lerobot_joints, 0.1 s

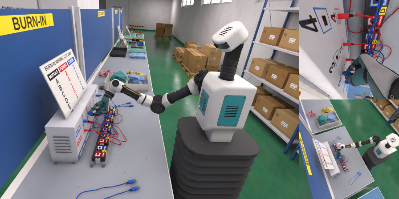R joints 41 19 75 56 -88 137, 659 -238 1026, 65 76 -9, -14 0 -99, 0, tips 13 38 124, 16 58 126, 7 45 62, -10 43 56, -22 42 51. Torso joints 401. Base. Camera 402 738 1619, -9 -89 -44, -100 6 8
{"j1.pos": 41.5, "j2.pos": 19.0, "j3.pos": 74.9, "j4.pos": 56.0, "j5.pos": -87.8, "j6.pos": 137.2, "grip.pos": 0, "thumb_x.pos": 13.4, "thumb_y.pos": 38.1, "thumb_z.pos": 124.1, "index_x.pos": 16.0, "index_y.pos": 58.1, "index_z.pos": 126.1, "middle_x.pos": 6.8, "middle_y.pos": 45.3, "middle_z.pos": 62.4, "ring_x.pos": -10.2, "ring_y.pos": 43.4, "ring_z.pos": 55.7, "little_x.pos": -22.4, "little_y.pos": 41.6, "little_z.pos": 51.1, "t1.pos": 401.5, "forward.pos": 0.0, "left.pos": 0.0, "turn_left.pos": 0.0}

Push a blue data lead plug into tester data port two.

{"j1.pos": 42.1, "j2.pos": 18.7, "j3.pos": 74.2, "j4.pos": 55.7, "j5.pos": -87.5, "j6.pos": 136.9, "grip.pos": 0, "thumb_x.pos": 19.3, "thumb_y.pos": 70.4, "thumb_z.pos": 108.4, "index_x.pos": 22.3, "index_y.pos": 24.8, "index_z.pos": 108.1, "middle_x.pos": 6.8, "middle_y.pos": 45.3, "middle_z.pos": 62.4, "ring_x.pos": -10.3, "ring_y.pos": 43.6, "ring_z.pos": 55.5, "little_x.pos": -21.3, "little_y.pos": 41.7, "little_z.pos": 51.0, "t1.pos": 401.5, "forward.pos": 0.1, "left.pos": 0.1, "turn_left.pos": 0.0}
